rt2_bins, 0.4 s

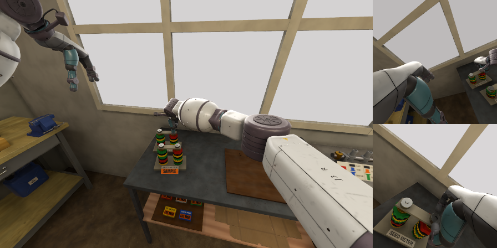R 922 169 146, 0 1 -100, 100 6 0, 20, tips 21 29 134, 25 85 135, 9 54 92. L 667 458 531, 0 0 -100, -99 -17 0, 119, tips 22 14 152, 30 -130 154, 6 -130 154. Base. Camera 170 6 662, 85 9 -52, 10 -99 0

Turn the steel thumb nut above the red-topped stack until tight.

0 111 134 128 128 128 128 218 129 129 127 128 128 128 128 128 128 128 128 128 128 128 128 0 128 128 128 128 128 128 128 128 128 128 128 128
